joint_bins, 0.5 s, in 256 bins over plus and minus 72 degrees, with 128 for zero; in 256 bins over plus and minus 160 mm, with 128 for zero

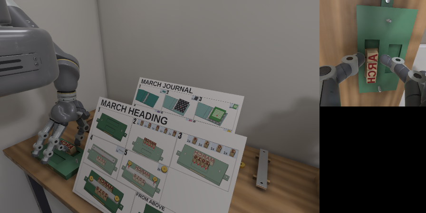R joints -78 73 -36 130 -60 -51 -36, 284 190 857, -14 0 -99, -99 -1 14, 28, tips 0 -27 175, 30 108 170, 0 24 178, -30 107 170. Torso joints 979. Base. Camera -3 -373 1265, 78 47 -42, 52 -85 2

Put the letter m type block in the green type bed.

136 130 117 109 103 120 142 43 128 129 129 128 128 128 128 128 128 128 128 129 128 128 128 128
